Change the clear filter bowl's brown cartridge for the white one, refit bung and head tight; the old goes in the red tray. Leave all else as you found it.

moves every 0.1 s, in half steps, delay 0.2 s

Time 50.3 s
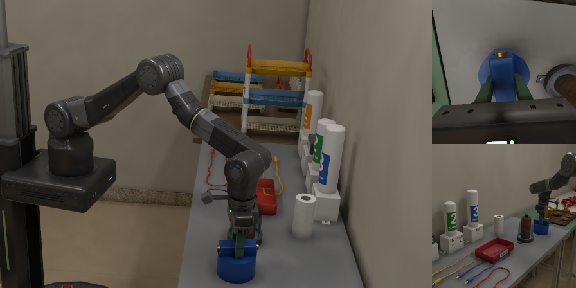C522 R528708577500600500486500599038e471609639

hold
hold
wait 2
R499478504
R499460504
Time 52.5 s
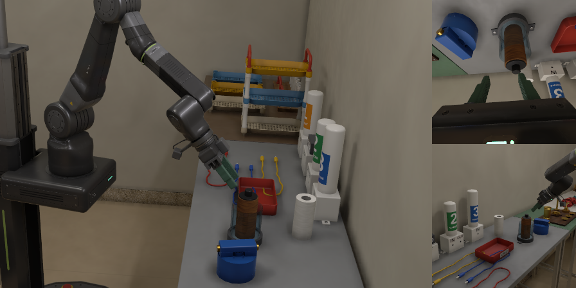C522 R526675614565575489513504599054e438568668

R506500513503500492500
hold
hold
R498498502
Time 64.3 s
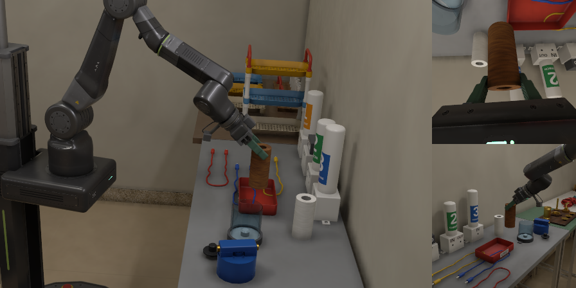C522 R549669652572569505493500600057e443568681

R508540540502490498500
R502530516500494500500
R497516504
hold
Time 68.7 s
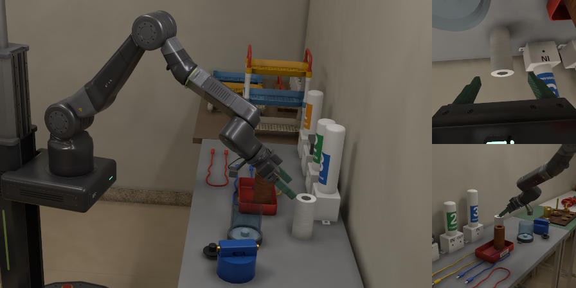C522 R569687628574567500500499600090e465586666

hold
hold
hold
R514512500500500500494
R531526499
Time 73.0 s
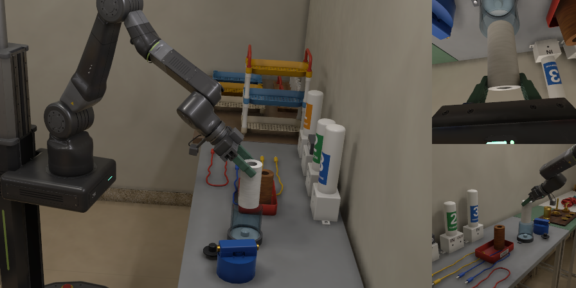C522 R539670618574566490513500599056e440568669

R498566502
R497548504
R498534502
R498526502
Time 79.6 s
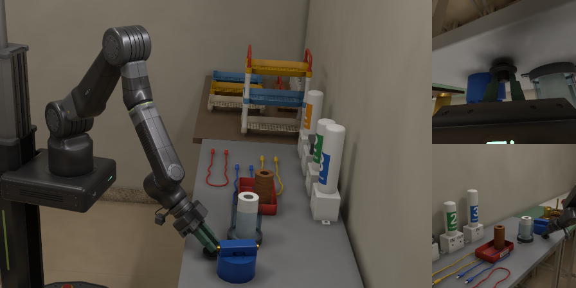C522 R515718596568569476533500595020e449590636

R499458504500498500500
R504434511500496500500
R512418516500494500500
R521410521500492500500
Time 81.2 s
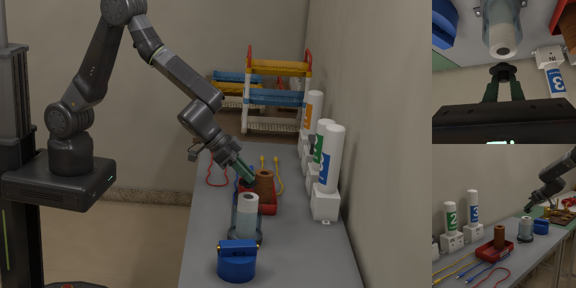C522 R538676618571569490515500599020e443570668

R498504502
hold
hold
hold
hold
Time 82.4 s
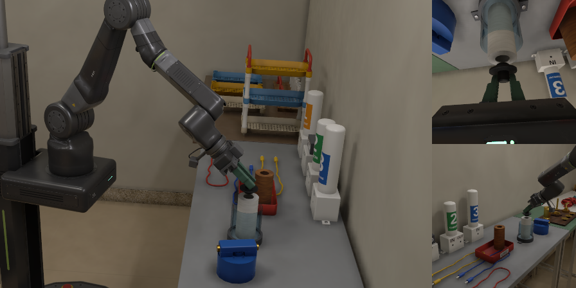C522 R539679618571569490514499599020e445572666

R498518502
R500518502
R500518502
R500522502500500502500
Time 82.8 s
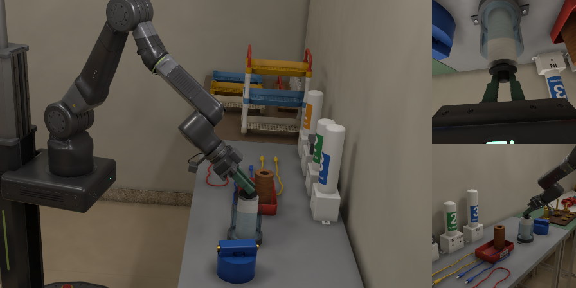C522 R539684618571569490514499599020e447573665

R500522502
R502522500501498504500
R502522500
R502524502501500504500
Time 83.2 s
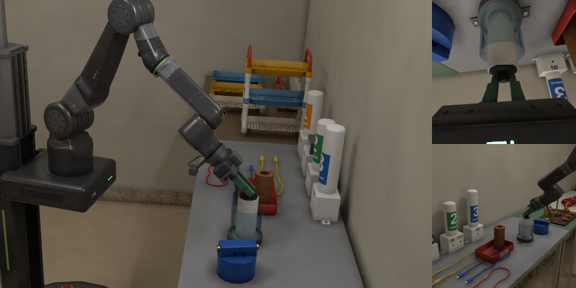C522 R539685618572569490514500599020e449575664

hold
hold
R500512502502500502500
R498504502502500500526
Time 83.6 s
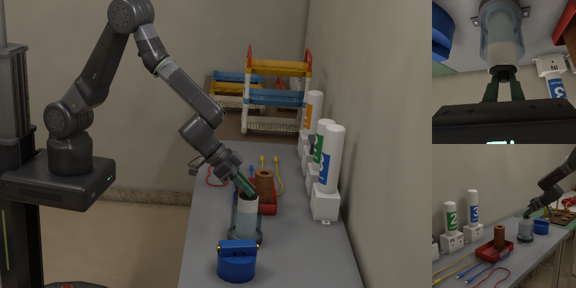C522 R539685618571569490514500599020e449575664

R498502502
hold
hold
R497498504
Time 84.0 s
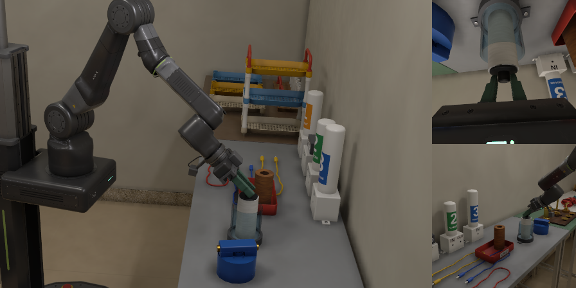C522 R539686618571569490514500599035e448575664

hold
hold
hold
R486486502
R473474504
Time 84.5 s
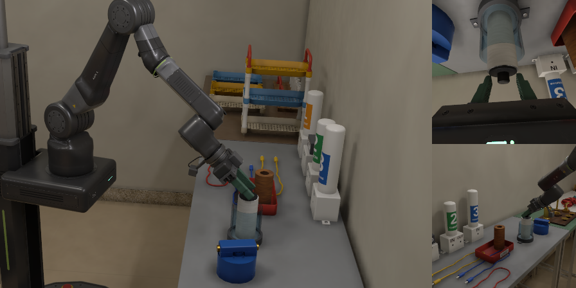C522 R539686618571569491514499599046e448575664

R469472503497500504500
R474478498497498508524
R478484483496496516500
R479490462494496523500
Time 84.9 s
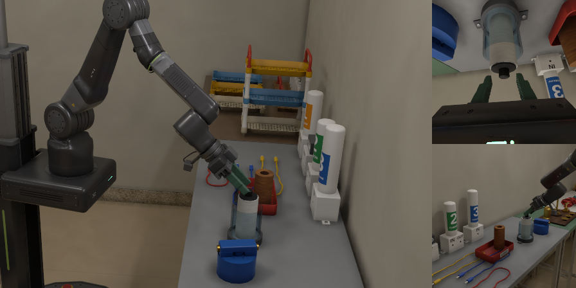C522 R534682618571570490514500599046e444572666

R482498447493494531500
R485504439493494533500
R490508436495494534500
R491512436497492534500
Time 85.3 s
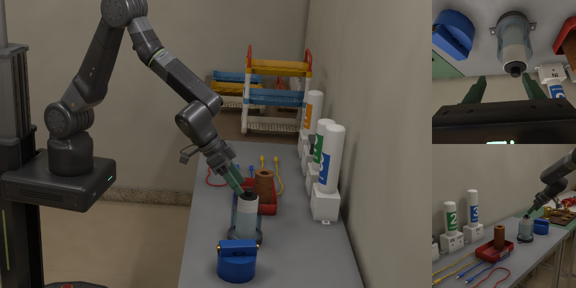C522 R530680611558581490509506599070e444572665

R493512436499490534500
R493512438501490535500
R493516440503490535500
R497518441503490533500
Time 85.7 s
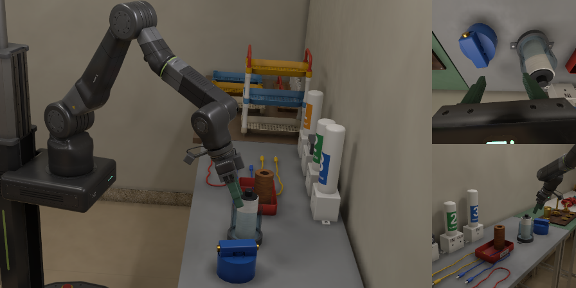C522 R529682596536593491501509600070e451579658

R498520445505490531500
R495520451506490527500
R495518465505492521500
R498516484504496515500
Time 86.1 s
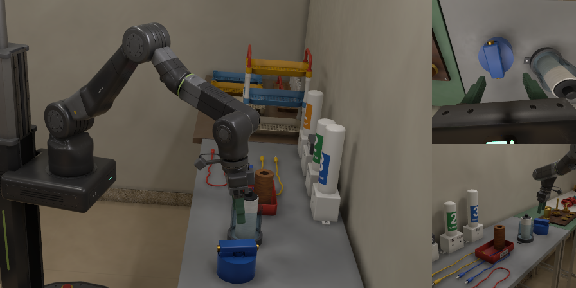C522 R528686583512599496491505599070e462592647

R499508496
hold
R498496502500500500500
R500498502
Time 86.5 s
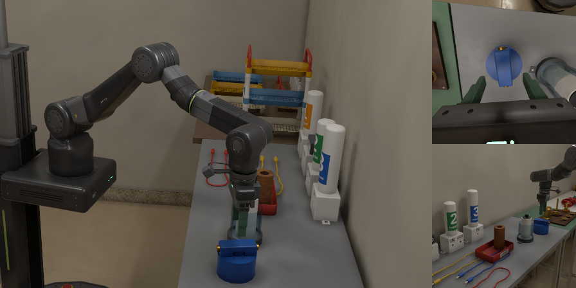C522 R528690577500600500487500599070e467602642

hold
hold
hold
hold
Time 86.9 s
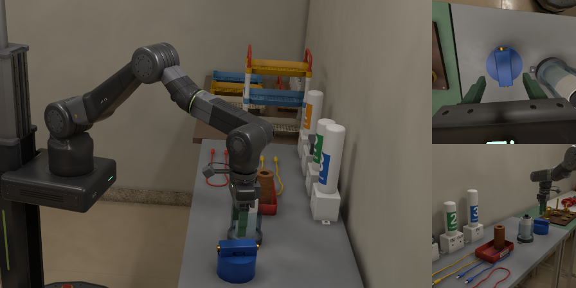C522 R528690577500600500487500599070e467602642

R499498504
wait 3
R500514502500498500494
R500530502
R500544502500498500500
R500550502
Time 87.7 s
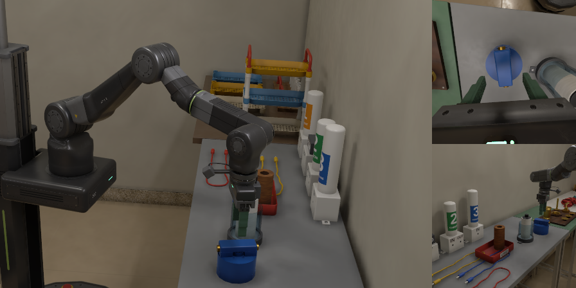C522 R528691578500600500486500599070e468603642

R500552502
R500548502
R500534502
R497522504
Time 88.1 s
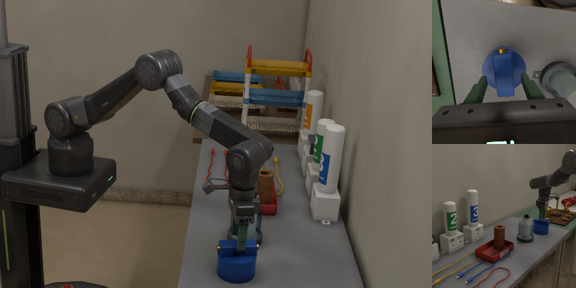C522 R528702577500600500486500599064e470607640

R497510504
hold
hold
R500496502500500500460
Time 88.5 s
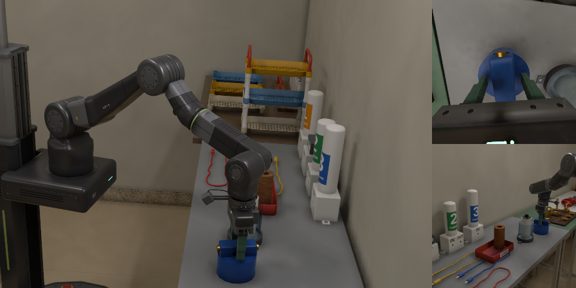C522 R528708578500600500486500599064e471610639

R500496502500500500460
R498498502500500500460
hold
R498498502500500500460
R500498502500500500460
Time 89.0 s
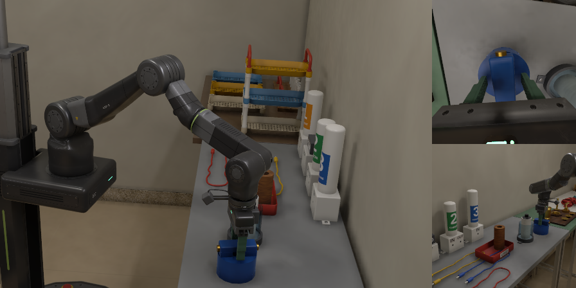C522 R528708578500600500486500599063e471610639

hold
hold
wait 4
R498484502500496500500
R499468504500492500500
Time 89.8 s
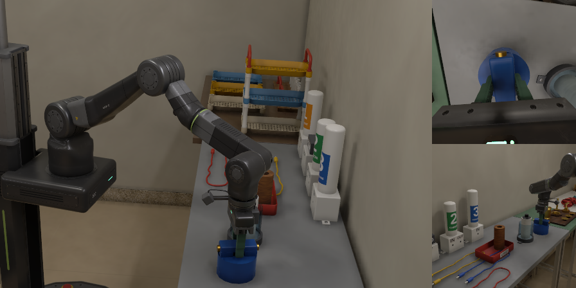C522 R528708577500600500486500599038e471610639

R499450506498484500500
R499442510500476500500
R500436514500470500500
R503432519500466500500
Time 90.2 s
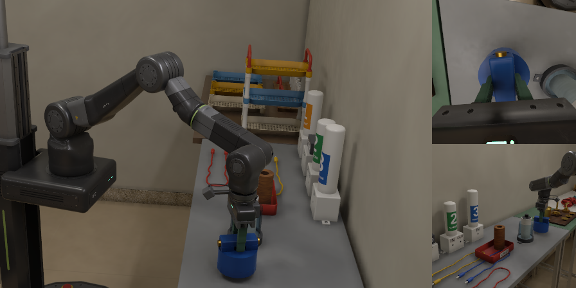C522 R528703578500600500479500598038e470607640

R504432527500464500500
R503434531500464500500
R503436535500464500500
R504438537500464500500
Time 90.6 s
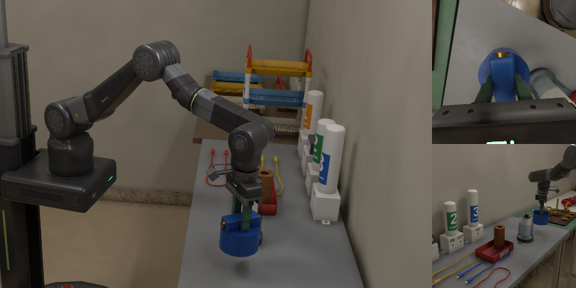C522 R529689582500600500455500589038e467600645

R506442541500464500500
R508444544500464500500
R507446548500464500500
R507448550500464500500
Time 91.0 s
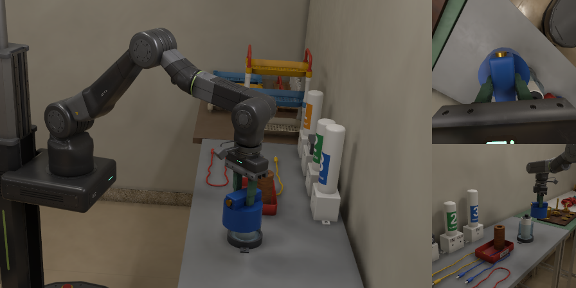C522 R530675589500600500432500574038e465593651

R508452554500464500500
R509456558500466500500
R509462560500466500500
R509472562500464500500
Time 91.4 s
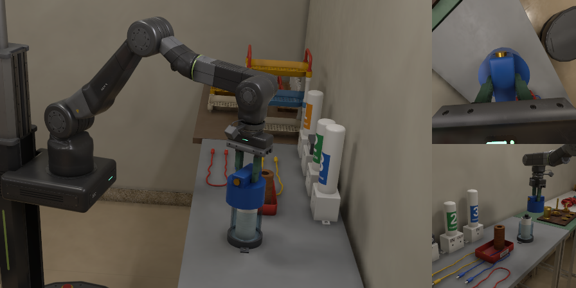C522 R532665600500600500414500552038e462587658

R509492562500466500500
R510512556500468498500
R506532539502470500500
R501542522502472500500
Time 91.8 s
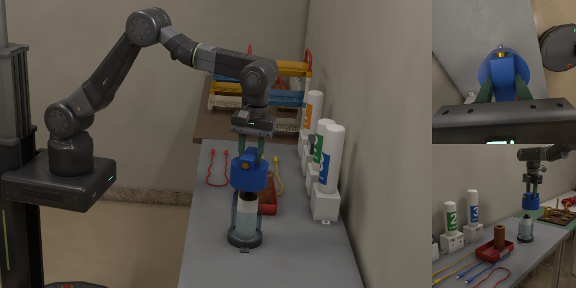C522 R535659613500600500404500527038e460582665

R499546510500482500500
R497546504500492500500
R498552502
R500554500
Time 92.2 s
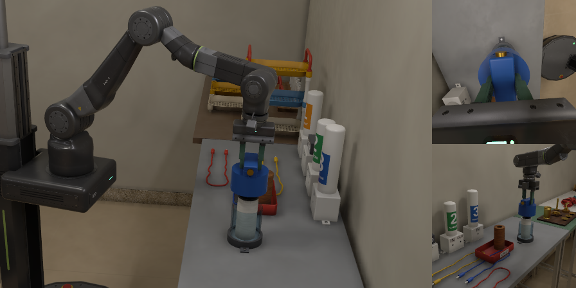C522 R536668619500600500400500508038e461583667

R498542500
R498528502
R498520502
R498516502
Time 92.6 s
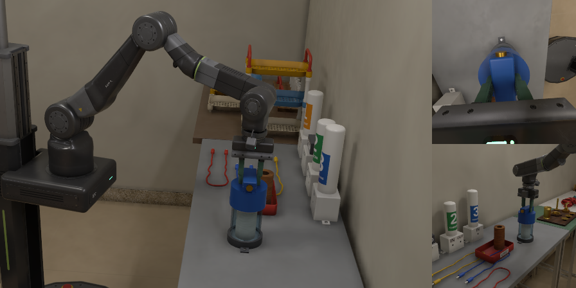C522 R536680619499600501400499507038e465586666

R498510502
R498502502500500500500
hold
hold
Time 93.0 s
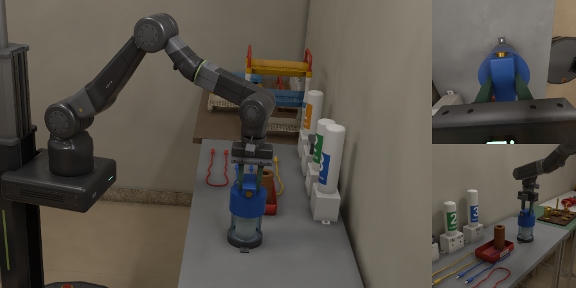C522 R536683619500600500400500507038e465586665

R498502502500512500500
R498502502500526500500
R498502502500542500500
R498502502500560500500
R498502502500582500500
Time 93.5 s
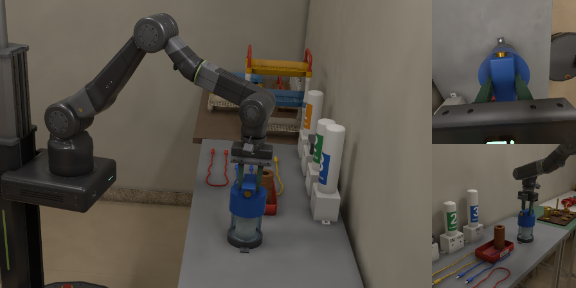C522 R536683619500600500401500516038e466587665

R498502502500598500500
R498502502500604500500
R498500502500604500500
R498500502500606500500
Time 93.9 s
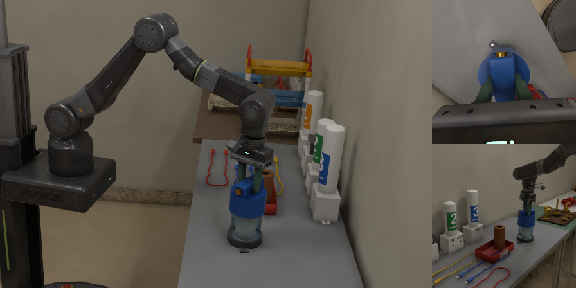C522 R536683619500600500427500568038e465587665

R498500502500606500500
R498500502500604500500
R498500502500604500500
R498500502500604500500
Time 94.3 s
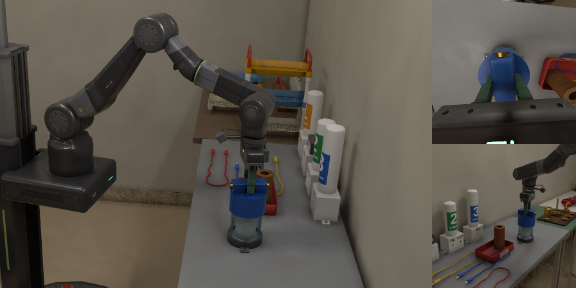C522 R536683619500600500498500600038e465587666

R498500502500606500500
R498498502500606500500
R498498502500604500500
R498498502500604500500
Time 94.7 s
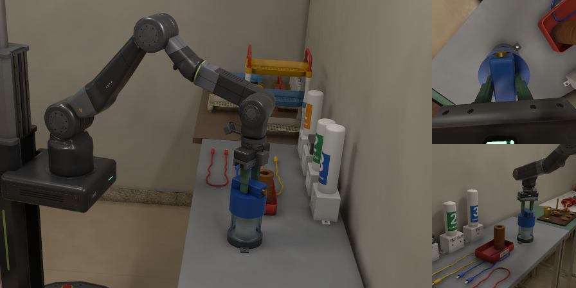C522 R536683619500600500570500571038e465587666

R498498502500598500500
R498498502500560500500
R498498502500520500500
hold
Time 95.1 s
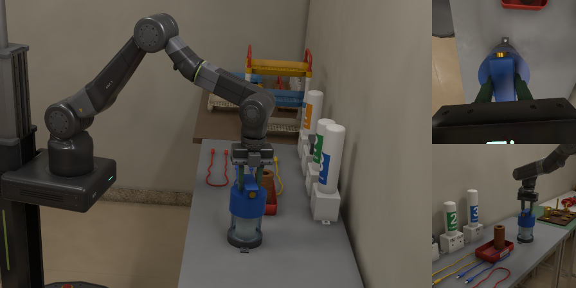C522 R536684619500600500600500502038e465587666

hold
R498498502500500500520
hold
hold
hold
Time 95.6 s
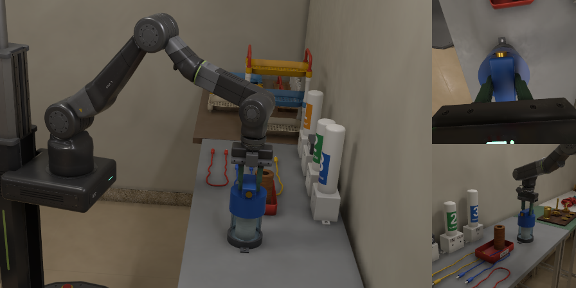C522 R536684619500600500600500493038e466587666

hold
hold
R498482502500492500500
R498452502500476500500
R497446504500450500500
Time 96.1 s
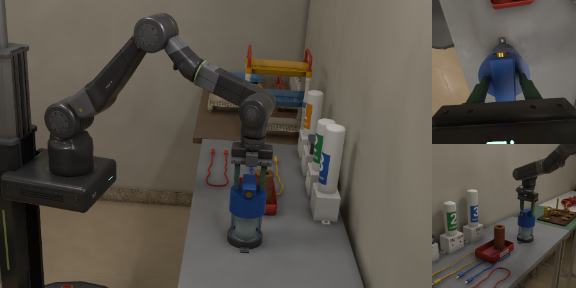C522 R536684619500600500600500493058e466587666

R498470502500420500500
R500494502500400500500
R500500500500394500500
R498498502500394500500
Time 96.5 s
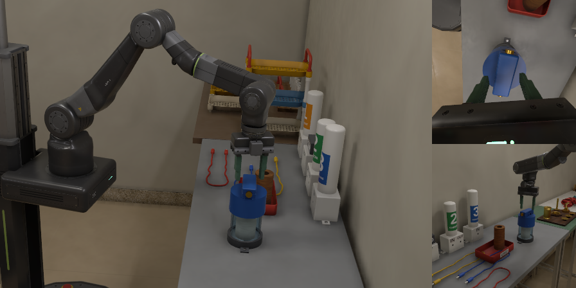C522 R536675619500600500595500530058e463584667

R498498502500394500500
R498498502500394500500
R498498502500394500500
R498498502500392500500
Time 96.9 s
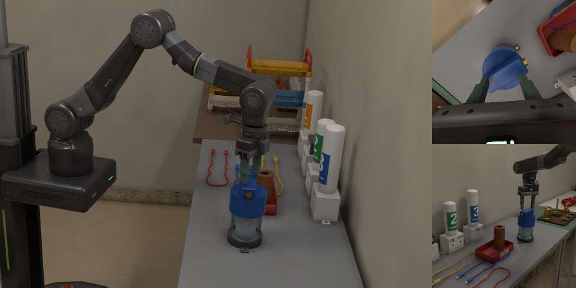C522 R536675619500600500544500590058e463584667

R498498502500392500500
R500500502500394500500
R500500500500394500500
R498498500500394500500
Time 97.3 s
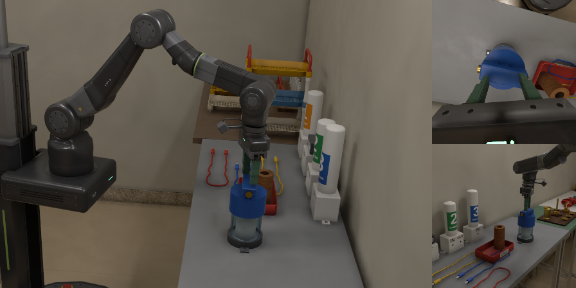C522 R536675619500600500465500594058e463584667

R498498502500394500500
R498512502500410498500
R498534502500438498500
R498542502498464500500
